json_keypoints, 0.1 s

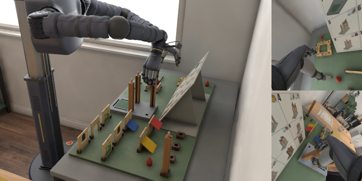R 547 -91 177, 0 -1 -100, -19 -98 1, 33, tips 15 23 124, 21 71 125, 4 71 125, -13 72 122, -28 74 109. L 600 240 134, 0 -1 -100, -97 -26 0, 88, tips 15 5 125, 21 -97 127, 4 -99 125, -12 -100 122, -28 -100 105. Base. Camera 648 -1292 784, -14 87 -48, 99 17 2
{"right": {"points": [546.5, -90.2, 296.8, 551.8, -64.7, 176.7, 541.4, -117.0, 177.0], "thumb": [15.0, 22.6, 124.2], "index": [21.1, 71.1, 125.4], "middle": [4.3, 71.0, 125.1], "ring": [-12.6, 72.0, 121.8], "little": [-28.0, 73.7, 109.3]}, "left": {"points": [600.5, 240.3, 254.3, 548.0, 225.4, 134.5, 652.5, 253.7, 134.1], "thumb": [15.1, 5.3, 124.8], "index": [20.7, -96.9, 126.8], "middle": [4.1, -99.2, 125.2], "ring": [-12.4, -100.1, 121.6], "little": [-28.2, -99.6, 104.9]}, "base": [0.0, 0.0, 0.000]}

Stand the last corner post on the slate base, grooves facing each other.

{"right": {"points": [546.3, -90.3, 309.7, 551.5, -64.8, 189.5, 541.1, -117.1, 189.8], "thumb": [14.7, 22.2, 124.2], "index": [21.1, 70.9, 125.4], "middle": [4.3, 71.1, 125.0], "ring": [-12.6, 72.1, 121.8], "little": [-27.9, 73.6, 109.3]}, "left": {"points": [600.4, 240.2, 254.2, 547.8, 225.2, 134.4, 652.6, 253.6, 134.0], "thumb": [15.3, 5.5, 124.7], "index": [20.8, -101.4, 125.0], "middle": [4.1, -99.8, 125.2], "ring": [-12.5, -100.8, 121.6], "little": [-28.2, -100.1, 104.5]}}
